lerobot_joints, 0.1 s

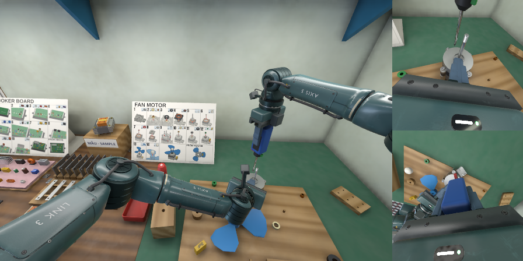R joints 97 25 -96 57 -83 92 -3, 598 -200 250, 0 -1 -100, 57 -82 0, 42. L joints 72 -5 -112 77 2 -52 99, 532 -178 98, 78 -45 -44, -50 -86 -1, 0. Torso joints 437. Base. Camera 115 6 586, 84 4 -54, 5 -100 0
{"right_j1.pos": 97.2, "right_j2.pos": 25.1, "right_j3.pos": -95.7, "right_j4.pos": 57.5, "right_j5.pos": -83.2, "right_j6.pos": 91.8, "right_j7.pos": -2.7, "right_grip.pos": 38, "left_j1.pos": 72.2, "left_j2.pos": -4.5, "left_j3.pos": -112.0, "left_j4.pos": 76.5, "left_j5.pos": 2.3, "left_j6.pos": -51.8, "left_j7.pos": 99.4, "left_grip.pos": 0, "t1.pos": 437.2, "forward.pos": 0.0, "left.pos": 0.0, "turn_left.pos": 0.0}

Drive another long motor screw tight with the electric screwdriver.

{"right_j1.pos": 96.5, "right_j2.pos": 23.0, "right_j3.pos": -95.7, "right_j4.pos": 56.0, "right_j5.pos": -83.3, "right_j6.pos": 91.3, "right_j7.pos": -1.5, "right_grip.pos": 29, "left_j1.pos": 71.2, "left_j2.pos": -5.3, "left_j3.pos": -113.1, "left_j4.pos": 73.9, "left_j5.pos": 5.7, "left_j6.pos": -49.7, "left_j7.pos": 97.9, "left_grip.pos": 0, "t1.pos": 435.9, "forward.pos": 0.0, "left.pos": 0.0, "turn_left.pos": 0.0}
